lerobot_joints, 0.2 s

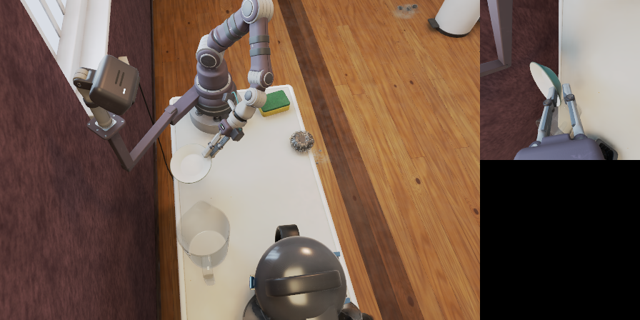R joints -27 34 -53 127 17 34 -6, 140 -186 132, -29 -58 -76, 31 69 -65, 11. Camera 487 -529 884, -31 42 -85, 80 60 0
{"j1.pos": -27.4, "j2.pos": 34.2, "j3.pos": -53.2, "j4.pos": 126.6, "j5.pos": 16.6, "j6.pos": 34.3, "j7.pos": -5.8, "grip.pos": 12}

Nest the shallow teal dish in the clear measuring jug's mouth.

{"j1.pos": -30.9, "j2.pos": 24.4, "j3.pos": -66.1, "j4.pos": 117.7, "j5.pos": 17.5, "j6.pos": 39.8, "j7.pos": -31.3, "grip.pos": 0}
